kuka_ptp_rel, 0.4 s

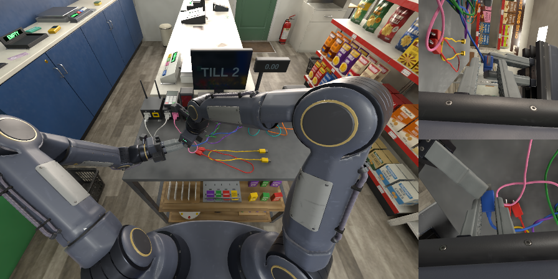R joints -40 35 -4 97 -7 42 -23, 439 85 990, 16 30 -94, 89 -46 1, 17. L joints 35 40 13 116 72 68 -68, 441 115 981, 30 -95 0, 0 0 100, 24. Torso joints 499. Base. Head 0 52. Camera 48 1 1506, 62 0 -79, 0 -100 0

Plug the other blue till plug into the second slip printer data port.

R: PTP_REL {A1 0.96, A2 -1.82, A3 -0.87, A4 2.08, A5 0.12, A6 -1.08, A7 0.65}
R: GRIP(0.0)
L: PTP_REL {A1 4.36, A2 -5.46, A3 -3.99, A4 -1.40, A5 -7.41, A6 5.86, A7 7.45}
L: GRIP(26.7)
